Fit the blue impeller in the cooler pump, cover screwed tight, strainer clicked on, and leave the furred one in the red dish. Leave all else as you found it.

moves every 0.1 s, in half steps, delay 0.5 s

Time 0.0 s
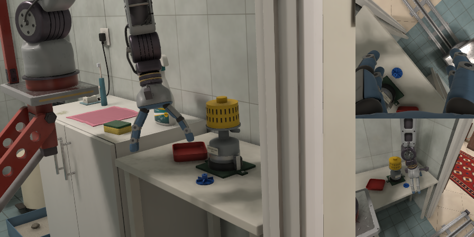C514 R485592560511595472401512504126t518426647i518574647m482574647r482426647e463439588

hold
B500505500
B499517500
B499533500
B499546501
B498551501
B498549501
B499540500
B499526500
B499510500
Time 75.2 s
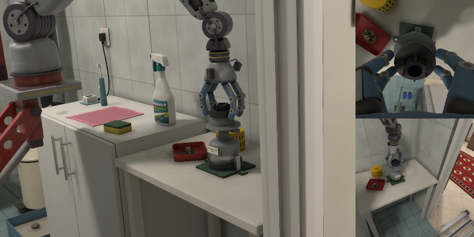C514 R529587607500600500583500445077t519454647i518546647m482546647r482454647e466455628

hold
hold
Rt500501500i500499500m500499500r500502500
R500500500500504500500t500504500i500495500m500495500r500505500
Rt500504500r500505500
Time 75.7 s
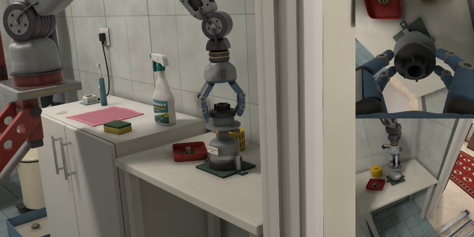C514 R529587607500600500599500516077t519454647i518546647m482546647r482454647e466455628

Rt500505500i500495500m500495500r500505500
Rt500505500i500495500m500495500r500505500
R500500500500502500500t500501500i500499500m500499500r500501500
R500500500500520500500t500516498i500476496m500476496r500524496
R500500500500544500500t500532491i500454485m500454485r500546485
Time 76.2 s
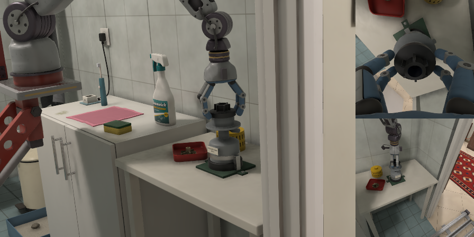C514 R529587607500600500599500516070t519457647i518543647m482543647r482458647e466455628

R500500500500570500500t500543484i500441472m500441472r500559472
R500500500500590500500
R500500500500598500500r500557472
R502500499500600500500
R502500499500600500500
R500498500500600500500
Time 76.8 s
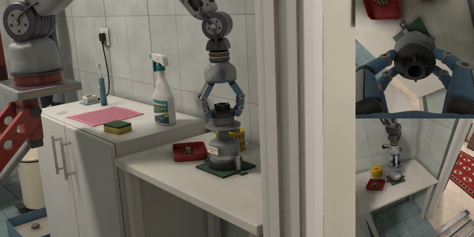C514 R529587607500600500600500493063t519461646i518540647m482540647r482461647e466455628

R500500500500600500500
R500500500499600498500
R500500500499600498500
R500500500500600500500
R499500498500600500500
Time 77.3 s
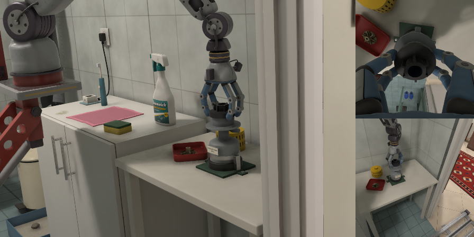C514 R529587607500600500555500416062t520462646i518540646m482540646r482462646e467456628

R499500498500598500500
R499500498500598500500
R499500498500600500500
R499500498500600500500
R499500498500598500500
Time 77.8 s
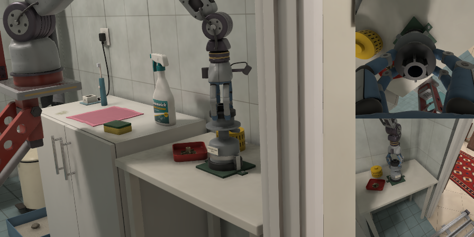C514 R529587607500600500464500407062t520462646i518540646m482540646r482462646e467456628

R499500498500582500500
R498500501500562500500
R498498501498536501500
hold
hold
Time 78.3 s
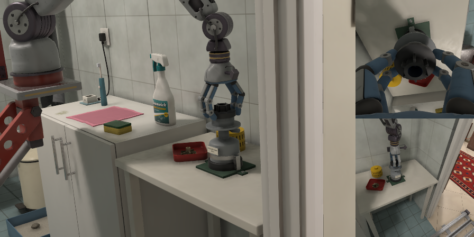C514 R529587607500600500404500473062t520462646i518540646m482540646r482462646e467456628

hold
R497498499500500500500t499522495i501467492m501467492r501532492
R497498499500502500500t500499500i500499500m500500501r500501500
Ri500501500r500500501
R500500500m500501500r500501500
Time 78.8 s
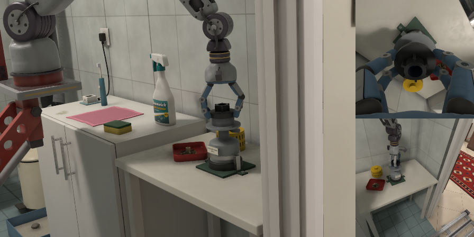C514 R529587607500600500401500512062t520462646i518540646m482540646r482462646e467456628

Rt500501500r500501500
R500500500500496500500t500501500i500501500m500501500
R500500500500478500500t500496500i500504500m500504500r500497500
R500500500500454500500t499494500i500506500m500506500r500494500
R500500500500426500500t499495500i500504500m500504500
R500500500500406500500t499498500i500501500m500501500r500498500
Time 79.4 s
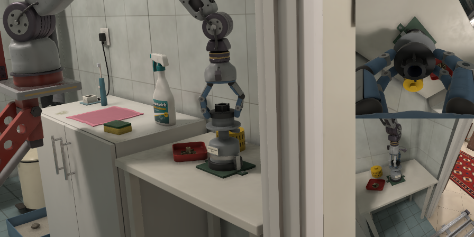C514 R529587607500600500401500513068t520459646i518542646m482542647r482459647e467456628

R500500500500398500500
R500500500500396500500t500501500m500499500
R500500500500394500500
R500500500500394500500
R500500500500396500500
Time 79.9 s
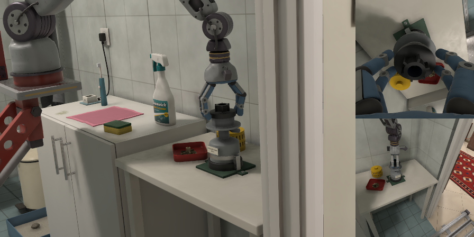C514 R529587607500600500408500462078t519453646i518547647m482547647r482453647e467456628

R500500500500396500500
R500500500500394500500
R500500500500394500500
R500500500500394500500
R500500500501396502500
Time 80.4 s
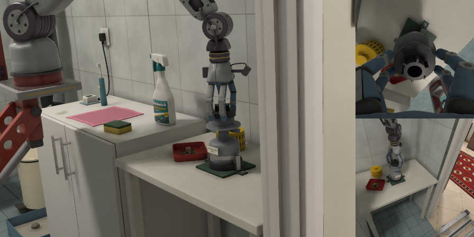C514 R529587607500600500481500402077t519454646i518547647m482547647r482454647e467456628

R500500500501396502500
R500500500500394500500
R500500500500394500500
R500500500500398500500
R500500500500414500500
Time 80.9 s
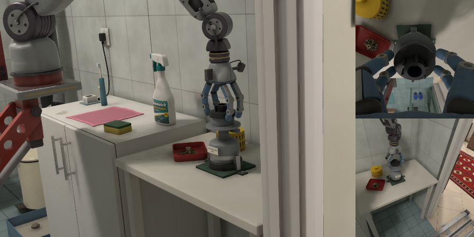C514 R529587607500600500572500431077t519454646i518547647m482547647r482454647e467456628

R500500500500434500500
R500500500500464500500
R500500500500488500500
hold
hold
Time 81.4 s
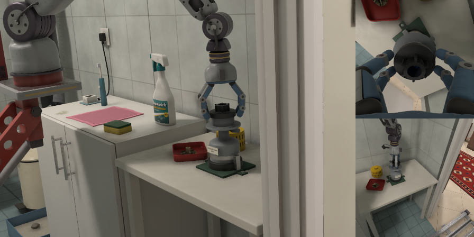C514 R529587607500600500599500517077t519454646i518547647m482546647r482454647e467456628

R500500500500502500500t500501500i500498500m500499500r500501500
R500500500500504500500t500505500i500495500m500496500r500504500
Ri500495500
Rt500505500i500495500m500495500r500505500
Rt499500500i500495500m500495500r500505500
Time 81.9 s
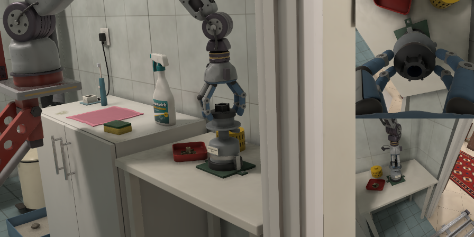C514 R529587607500600500594500533077t519454646i518547647m482546647r482454647e467456628

R500500500500504500500i500499500m500495500r500505500
R500500500500520500500t500508499i500489499m500490499r500510499
R500500500500542500500t500526495i500466492m500466492r500534492
R500500500500570500500t500540487i500447478m500447478r500553478
R500500500500590500500t500543484i500442472m500442472r500558472
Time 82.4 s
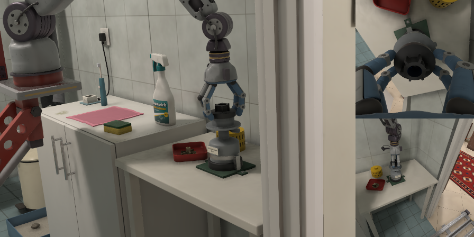C514 R529587607500600500595500532068t519458647i518542647m482542647r482458647e467456628

R500500500500598500500
R500498500500600500500
R500498500500600500500
R500498500500600500500r500556473
R500498500500600500500
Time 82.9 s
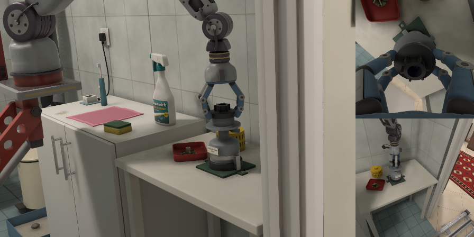C514 R529587607500600500598500483062t519461646i518539646m482539647r482461646e467456628

R500500500500600500500
R500500500500600500500
R500498500500600500500
R500498500500600500500
R500500500500600500500
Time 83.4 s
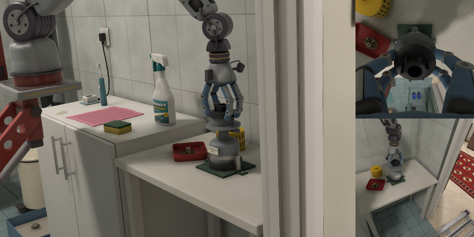C514 R529587607500600500544500410062t519461646i518539646m482539646r482461646e467456628

R500500500500600500500
R500498500500600500500
R500498500500600500500
R500500500500596500500
R500500500500582500500
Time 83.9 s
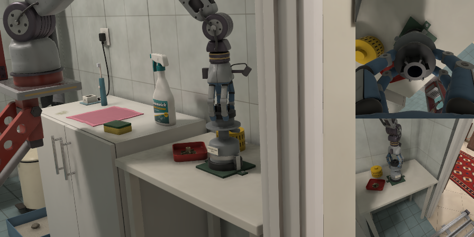C514 R529588607500600500453500412062t519461646i518539646m482539646r482461646e467456628

R500498500500562500500
R500498500500536500500
hold
hold
R500498500500514500500t500533491i500454483m500453483r500545484
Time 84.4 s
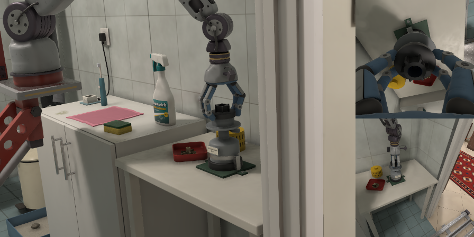C514 R529588607500600500402500480062t519461646i518539646m482539646r482461646e467456628

R500498500500512500500t500512499i500483498m500483498r500517498
Rt500499500i500500501m500500501r500500501
Rr500499500
Rt500500499i500500499m500500499
R500498500t500500499i500500499m500500499r500500499
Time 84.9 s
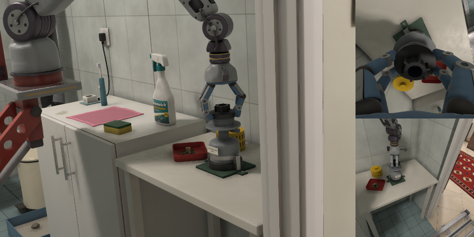C514 R529588607500600500401500488063t518461646i518539646m482540646r482462646e467456628

R500480500t500498500i500502500m500502500r500499500
R500458500t500494501i500505500m500505500r500494500
R500450500t500491501i500510500m500509500r500489500
R498458501t500490501i500510500m500510500r500489500
R500474500t500490500i500511500m500511500r500489500
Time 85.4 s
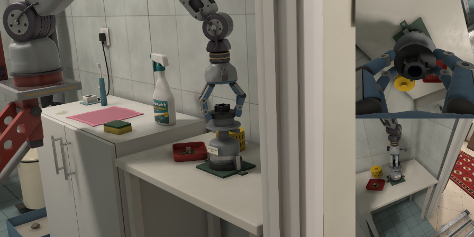C514 R529587607500600500400500492069t518458646i518542646m482543647r482458647e467456628

Rt500490500i500510500m500510500r500490500
R500500500t500492500i500509500m500509500r500491500
Rt500495500
hold
Rt500502500i500499500m500498500r500501500
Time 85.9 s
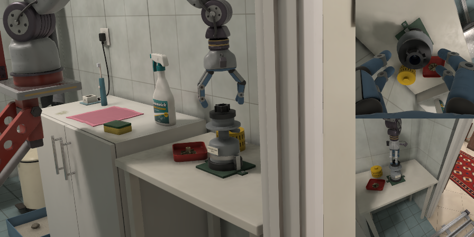C514 R529577607500600500400500494092t518446647i518554647m482554647r482446647e463450629

R495502510497490495500t500499500i500502500m500501500r500498500
R490502525494476487500t500495500i500505500m500505500r500495500
R489502535494470483500
R487504536494468483500
R487502536492468484500
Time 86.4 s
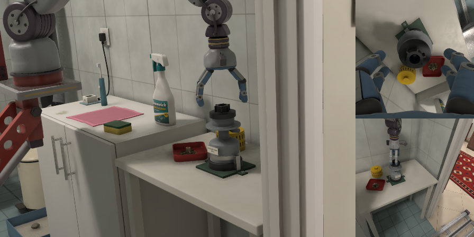C514 R529577607500600500400500494108t518438647i518562647m482562647r482438647e463450629

R487502536489468483500
R486504535489468483500
R486502535490468485500
R486502537490470485500
R487504536489470483500
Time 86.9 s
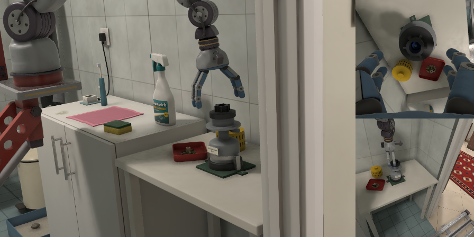C514 R526578615515599496406513467118t518433647i518567647m482567647r482433647e459443635

R486504535488470484500
R486504535488470484500
R487504536488470484500
R487504536485470484500
R487504536485470484500
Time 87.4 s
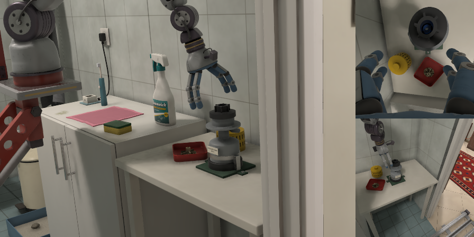C514 R523578625532594493423521440118t518433647i518567647m482567647r482433647e455438640

R488504534485470484500
R490508532485472484500
R489510531485472484500
R490510530482472483500
R491512527482474483500
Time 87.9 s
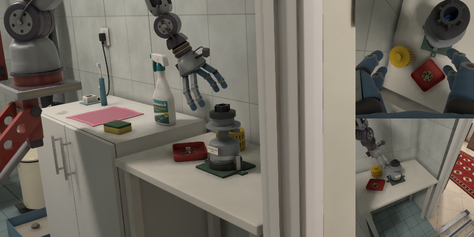C514 R520579634548587492447521418118t518433647i518567647m482567647r482433647e455436645

R494516525482474483500
R494516525481474481500
R495526527482476483500
R497538528484480486500
R504560528489486490500
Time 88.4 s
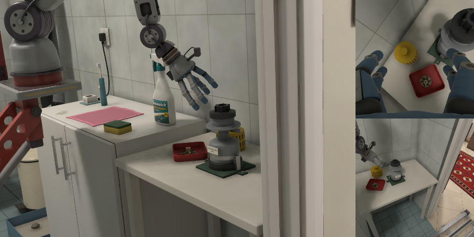C514 R518581643563577493474513404118t518433647i518567647m482567647r482433647e459440649

R513582525497492495500
R519582514500496500500
R516566507
R510540501
R503518501
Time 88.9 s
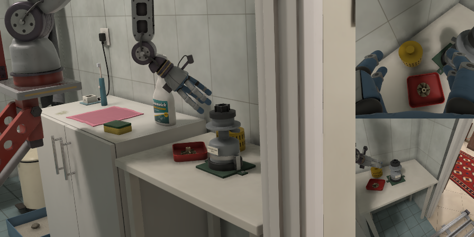C514 R517590650574567496494500400118t518433647i518567647m482567647r482433647e470453653

hold
hold
R521520499t500501500
R544540498t500505500i500497500m500497500r500503500
R557552497i500496500m500496500r500504500
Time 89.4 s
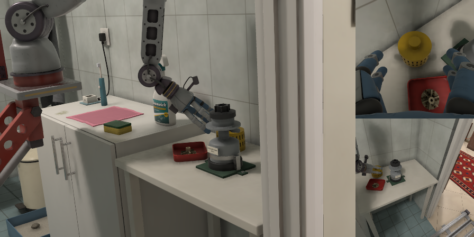C514 R521605652574567497496500400118t518433647i518567647m482567647r482433647e478468654

R557554497i500496500r500504500
R549546500t500502500i500496500m500497500r500504500
R535532499i500496500m500497500r500504500
R518516498t500502500i500496500m500497500r500504500
Rt500502500i500496500m500497500r500504500
Rt500503500i500496500m500497500r500504500
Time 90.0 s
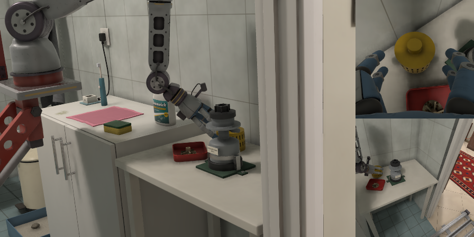C514 R530614652574567497496500400110t518438647i518564647m482564647r482436647e482479654

Rt500503500i500496500m500497500r500504500
Rt500503500i500496500m500497500r500504500
Rt500503500i500496500m500497500r500504500
Rt500503500i500496500m500496500r500504500
Rt500503500i500496500r500504500
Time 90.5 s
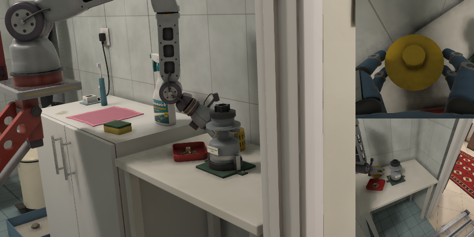C514 R537620652574567497496500400099t518442647i518557647m482559647r482443647e484483654

Rt500503500i500501500m500496500r500499500
Rt500503500i500501500m500501500r500499500
Rt500503500
Rt500505500i500490500m500490500r500510500
Rt500518499i500470498m500470498r500530498
Rt500531496i500453491m500452492r500546492
R500496500t500535495i500450489m500450490r500551489
R500474500i500452489
R500446500i500452489
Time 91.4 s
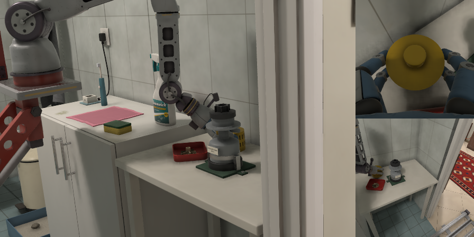C514 R536620652574567497496500400089t518448647i518553647m482555647r482447647e484483654

R500418500
R500402500500498500500
R500394500
R500396500500500500500
R500396496
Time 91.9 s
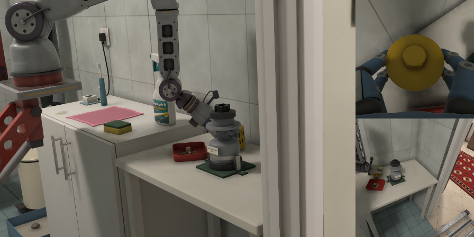C514 R536614652574567497496500400084t518450647i518550647m482552647r482449647e482477654

R499396487500502500500
R494402468500506500500
R491412451500510500500
R487436428498514501500
R484460411499516503500
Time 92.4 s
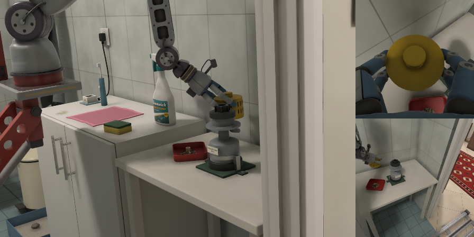C514 R536586651574567498497500400084t518450647i518550647m482552647r482449647e469452654

R482480400499518503500
R481492399498520501500
R482500400500520500500
R482504405500518500500
R487512428498514501500
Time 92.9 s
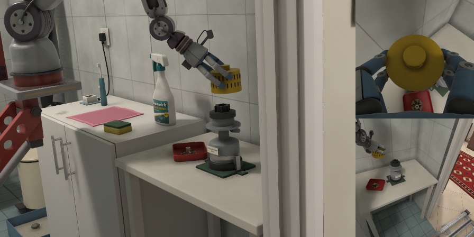C514 R533566635573568490487500401084t518450647i518550647m482552647r482449647e454435647

R492518453498510501500
R495514477
hold
hold
hold
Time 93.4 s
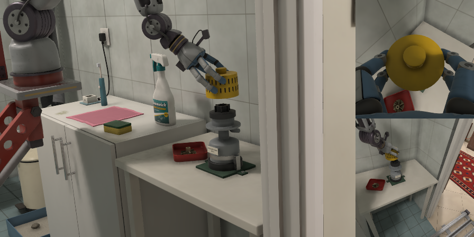C514 R529566610570568478471499404084t518450647i518550647m482552647r482449647e451435635

R500524500
R500550500
R500564500
R498562501
R500552500
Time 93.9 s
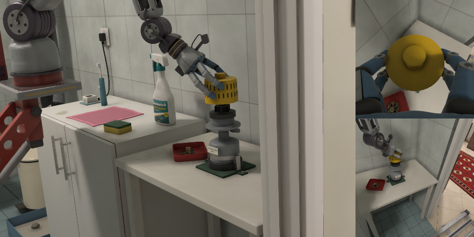C514 R528568607569568476469499405084t518450647i518550647m482552647r482449647e452436633

R500536500
R500528500
R500524500
R498528501
R498536501
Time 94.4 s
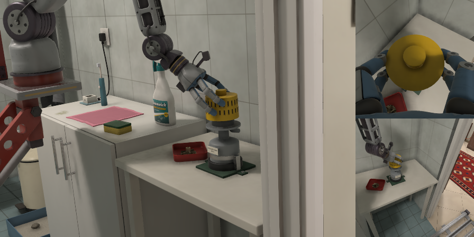C514 R528583607569568476469499405084t518450647i518550647m482552647r482449647e462448630

R498536501
R498532501
R498524501
R497512499
R497502499
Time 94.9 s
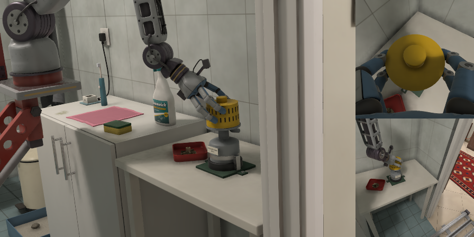C514 R528586607571567476469499405084t519450647i518550647m482552646r482449646e464452629

R498492501
R498492501
hold
R497492499
hold
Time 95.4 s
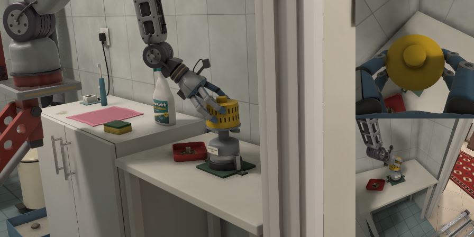C514 R528585607570568477469499405084t519450647i518550647m482552647r482449647e463451629

Rt500525498i500462494m500461495r500539495
R498496501500502500500t500509500i500487500m500487500r500513500
R498498501t500499500i500501500m500501500r500500501
Rr500499500
hold
R500500500t500499500i500500501m500500501
Rt500498500i500502500m500502500r500498500
Rt500493500i500506500m500506500r500494500
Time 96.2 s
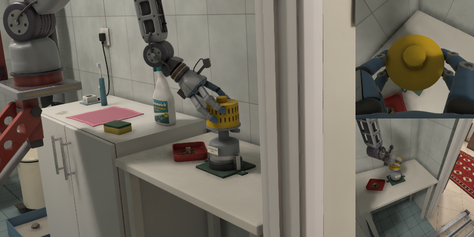C514 R528585607569569477468500405086t518449647i518551647m482553647r482448647e463450629

R497496502t500491500i500509500m500509500r500490500
R484482505t500491500i500510500m500510500r500490500
R470464509i500506500m500506500r500495500
R455444514m500501500
R445434518
R443430519
R445434518
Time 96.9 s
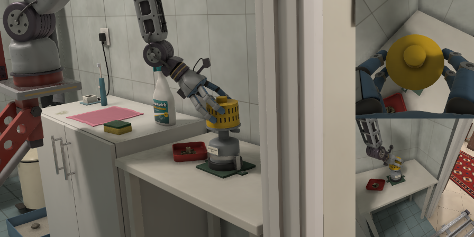C514 R527585607569569476468500405105t518439647i518560647m482562647r482439647e462448630

R453444515
R467458511
R483478506
hold
hold
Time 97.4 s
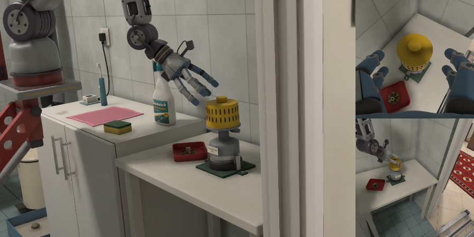C514 R514568611569568476468500405112t518436647i518564647m482565647r482436647e447432635

hold
hold
hold
hold
hold
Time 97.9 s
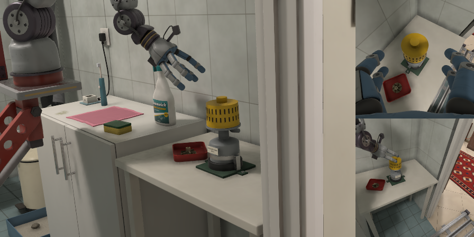C514 R508561614569569476468500405112t518436647i518564647m482565647r482436647e441426637

hold
hold
hold
hold
hold
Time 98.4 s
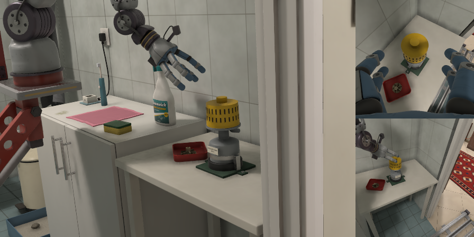C514 R508561613569569476468500405112t518436647i518564647m482565647r482436647e441426637

hold
hold
hold
hold
hold
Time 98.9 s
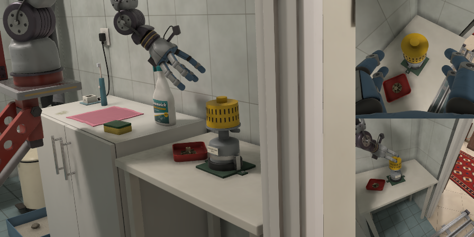C514 R508561613569569476468500405112t518436647i518564647m482565647r482436647e441426637

done
